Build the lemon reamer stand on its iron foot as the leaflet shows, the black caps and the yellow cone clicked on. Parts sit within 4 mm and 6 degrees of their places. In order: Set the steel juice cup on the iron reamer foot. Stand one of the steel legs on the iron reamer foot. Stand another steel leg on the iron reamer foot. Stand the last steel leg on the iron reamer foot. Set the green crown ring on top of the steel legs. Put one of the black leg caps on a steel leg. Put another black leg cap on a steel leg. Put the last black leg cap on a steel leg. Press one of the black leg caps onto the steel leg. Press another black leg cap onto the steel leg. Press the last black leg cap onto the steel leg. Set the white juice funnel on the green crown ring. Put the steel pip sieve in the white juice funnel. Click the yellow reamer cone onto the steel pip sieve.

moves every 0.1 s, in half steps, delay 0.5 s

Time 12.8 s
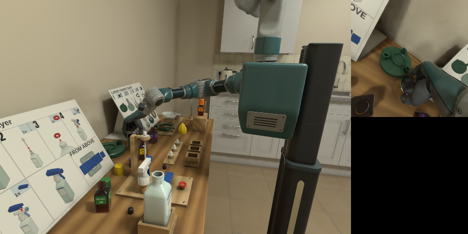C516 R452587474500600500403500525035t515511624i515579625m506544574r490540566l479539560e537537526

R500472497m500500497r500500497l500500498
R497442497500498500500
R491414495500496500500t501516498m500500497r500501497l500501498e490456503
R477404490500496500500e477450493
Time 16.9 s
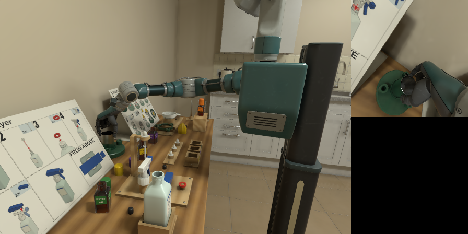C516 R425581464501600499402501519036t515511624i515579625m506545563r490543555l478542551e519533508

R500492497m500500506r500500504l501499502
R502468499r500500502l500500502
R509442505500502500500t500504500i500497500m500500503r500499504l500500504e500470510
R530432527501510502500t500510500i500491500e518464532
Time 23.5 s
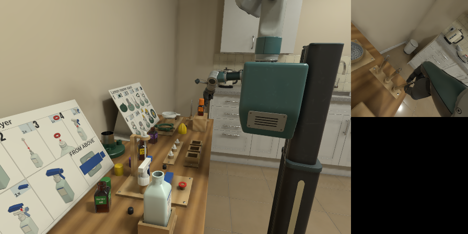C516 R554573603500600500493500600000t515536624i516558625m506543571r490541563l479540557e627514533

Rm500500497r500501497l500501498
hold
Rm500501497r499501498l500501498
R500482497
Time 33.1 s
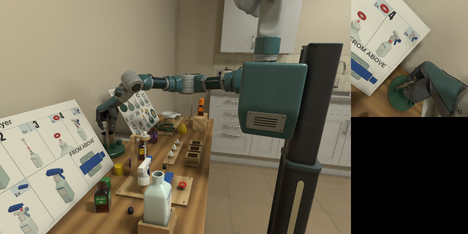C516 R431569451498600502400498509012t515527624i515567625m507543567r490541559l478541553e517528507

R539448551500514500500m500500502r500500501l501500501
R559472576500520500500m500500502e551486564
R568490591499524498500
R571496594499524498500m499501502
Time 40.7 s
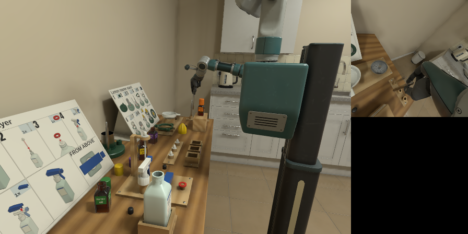C516 R529550592499600500471500596000t515535624i516557625m507544565r490541558l479540552e615515539

R423482413500480500500
R421482415500480500500
R421482415500480500500
R420484413500480500500
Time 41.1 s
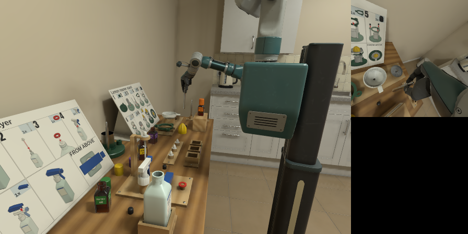C516 R513546575500600500458500591001t515535624i516557625m507545563r490542556l478542551e605517542

R421486412498480501500e425482499
R421488412498480501500e425478493
R423484413500482500500e420486490
R421488412500480500500e412498483
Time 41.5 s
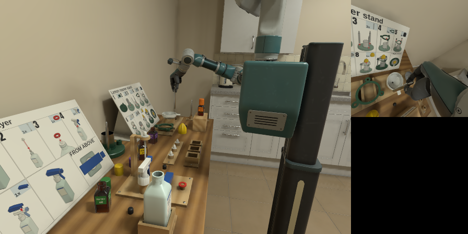C516 R497542558500600500446500584001t515535624i516557625m507545563r490543556l478542551e591519544

R421490415500480500500e414498479
R421492415498480501500e416498475
R421494415498480501500e417496470
R421494412501480502500
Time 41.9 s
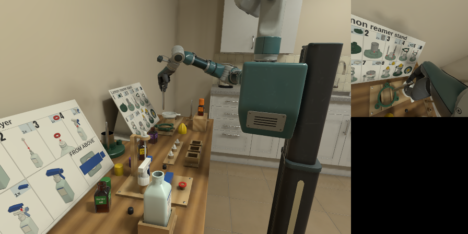C516 R481539541500600500434500575001t515535624i516557625m507545563r490543556l478542551e575517543

R421494412501480502500
R421496412501480502500
R421496415501482502500e425492448
R423498413501482502500e428490445
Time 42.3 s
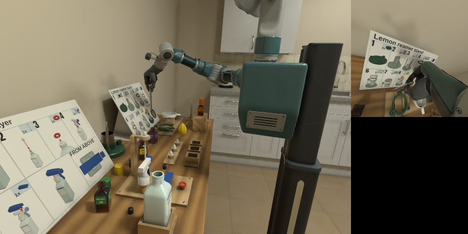C516 R464538523500600499424501566001t515535624i516557625m507545563r490543556l478542551e556516539

R423498413500480503500e430490441
R423502413498480501500
R421504415498480501500
R424518415501480502500
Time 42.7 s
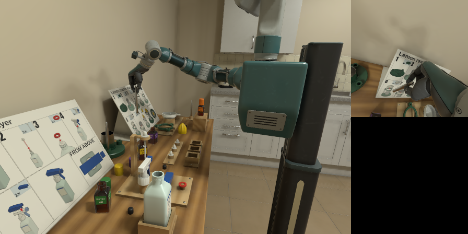C516 R448537506500600500416500554001t515535624i516557625m507545563r490543556l478542551e539515530

R428532420501480502500
R436556431501482502500
R449576443500482503500
R468586464500482503500
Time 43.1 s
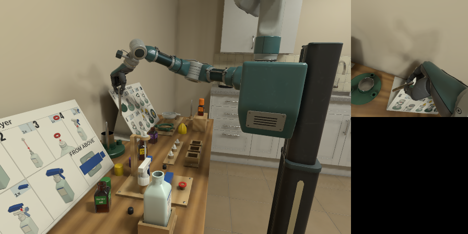C516 R432537489500600499409500542001t515535624i516557625m507545563r490543556l478542551e525513518

R485580481500486503500e494538489
R498558494501492502500
R503536497
R503516497500498500500
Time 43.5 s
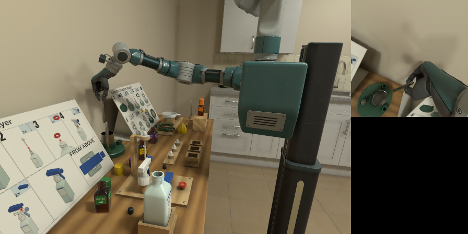C516 R417544472501600500404501529001t515535624i516557625m507545563r490543556l478542551e513515503

hold
hold
hold
Rt502511497
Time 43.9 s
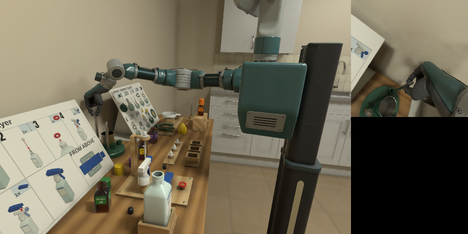C516 R412559468500600500402500520001t515535624i516557625m507545563r490543556l478542551e511523499

hold
hold
hold
hold
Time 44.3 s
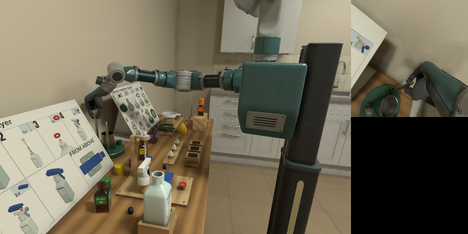C516 R412562468500600500402500519001t515535624i516557625m507545563r490543556l478542551e512524500

hold
hold
R502502499
R499504498500500503500
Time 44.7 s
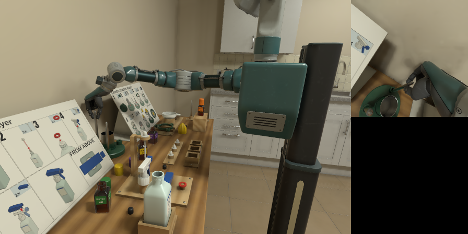C516 R412562468500600500402500519001t516535624i516556625m507545563r490543556l478542551e512524500

R497508497
R498508494500500503500
R499510496
R502510496
R503510497
R503510497
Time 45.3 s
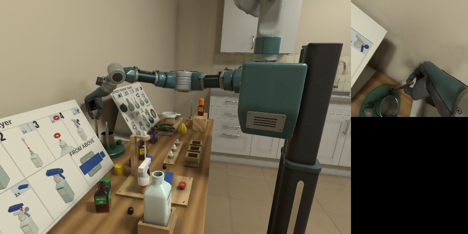C516 R412562468499600499402499519001t516535624i516556625m507545563r490543556l478542551e512524500

R502510499
R500510497
R500508497
R502508496
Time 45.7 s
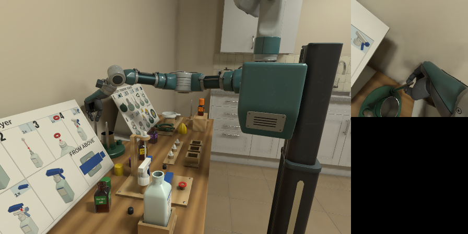C516 R411565467498600499402498519001t516535624i516556625m507545563r490543556l478542551e512526500

R503508497
R503510497
R502510499
hold
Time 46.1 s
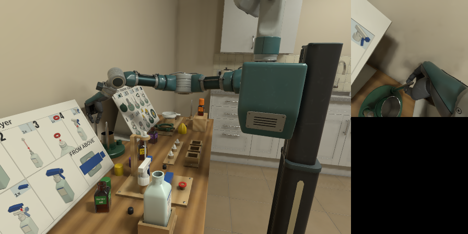C516 R411567468498600499402499519001t516535624i516556625m507545563r490543556l478542551e512527500

R500498497500500500500
hold
hold
R503500497
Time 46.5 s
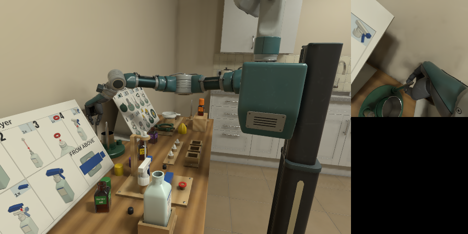C516 R411569467498600499402498519001t516535624i516556625m507545563r490543556l478542551e512528500

hold
hold
Rt501510497
R503500497502500499500t501505498i501494498
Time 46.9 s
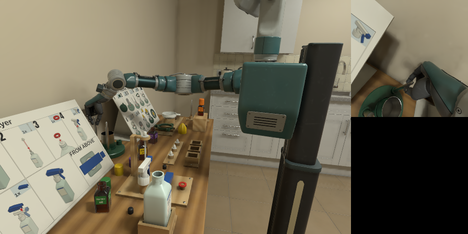C516 R411569467498600499402498519001t516535624i516556625m507545563r490543556l478542551e512528499

R503498497t500499500i500501500
hold
R500496497t500499500i500502500
Rt500498500i500502500
Rt500497500i499503500
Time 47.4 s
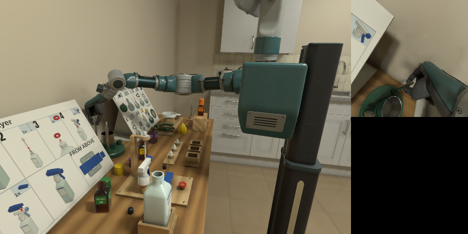C516 R411569467498600499402498519001t516535624i516556625m507545563r490543556l478542551e512528500

Rt500493500i499509500m500500503r500499502l500499501
Rt500495500m500499506r500498506l501498505
Rt500496500m500497506r500498504l500499504
Rm499499506r500499506l500499503
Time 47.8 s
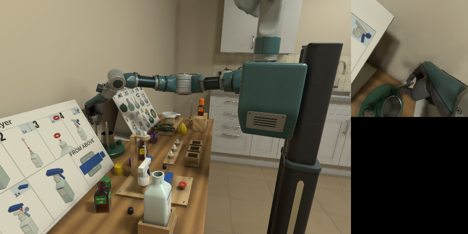C516 R411568468499600500402499519004t515533624i516559625m507545563r490543556l478542551e512528499

Rm499501504r500499505l501498503
R503484497m500501503r500499505
R503458497m500500502r500500502l501499502
R504434502500502500500m500500502r500500501l500500501
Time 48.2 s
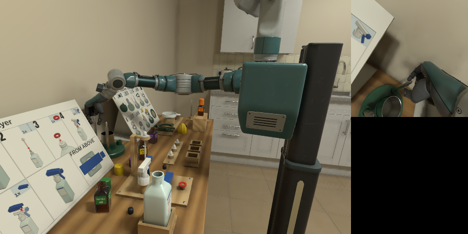C516 R411568467498600500402499519014t515527624i515567625m507544567r490542559l478540554e512528499

R510426510500504500500m500500502l500501501
R528436529500510500500
R551458557500516500500l500501501
R568482579500520500500e553496575
